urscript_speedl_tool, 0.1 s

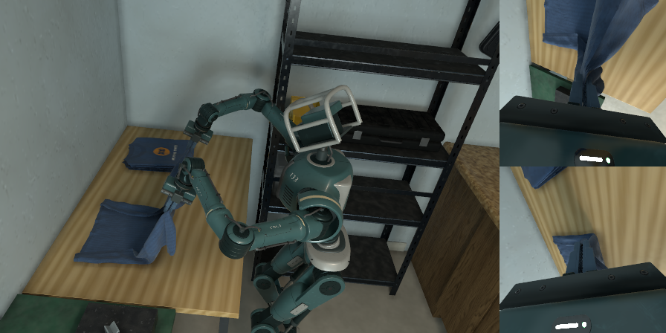R -170 920 1486, -38 92 14, 92 39 -6, 3. L -197 937 1099, -40 91 2, 91 40 -4, 4. Base. Camera 2025, 5 55 83, 100 -9 0

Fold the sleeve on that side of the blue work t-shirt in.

speedl(in_tool([-0.038, 0.073, 0.023, -0.12, 0.07, -0.05]), a=5) # right
rq_move(251) # right
speedl(in_tool([-0.035, 0.067, 0.031, -0.11, 0.03, -0.01]), a=5) # left
rq_move(252) # left
set_base([0.000, 0.000, 0.00])
